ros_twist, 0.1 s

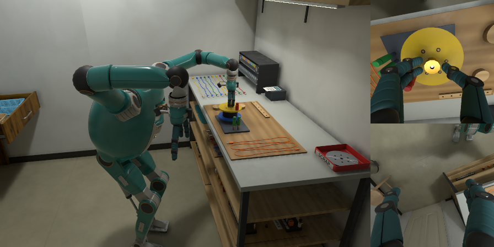R 367 -485 296, 0 0 -100, 0 100 0, 126, tips 0 -75 146, 12 74 147, -12 74 147. L 495 304 132, 0 0 -100, -15 99 0, 37, tips 0 28 145, 12 -26 146, -12 -27 146. Base. Camera 569 -1283 785, -20 87 -45, 98 21 -2

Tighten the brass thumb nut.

right_twist: {linear: {x: 0.000, y: 0.000, z: 0.000}, angular: {x: 0.00, y: 0.00, z: 0.00}}
right_gripper: {position: 0.126}
right_thumb: {thumb_x: 0.000, thumb_y: 0.000, thumb_z: 0.000}
right_index: {index_x: 0.000, index_y: 0.000, index_z: 0.000}
right_middle: {middle_x: 0.000, middle_y: 0.000, middle_z: 0.000}
left_twist: {linear: {x: 0.000, y: 0.000, z: 0.000}, angular: {x: 0.00, y: 0.00, z: -0.27}}
left_gripper: {position: 0.021}
left_thumb: {thumb_x: 0.000, thumb_y: -0.070, thumb_z: 0.000}
left_index: {index_x: 0.000, index_y: 0.080, index_z: 0.000}
left_middle: {middle_x: 0.000, middle_y: 0.080, middle_z: 0.000}
cmd_vel: {linear: {x: 0.000, y: 0.000}, angular: {z: 0.00}}
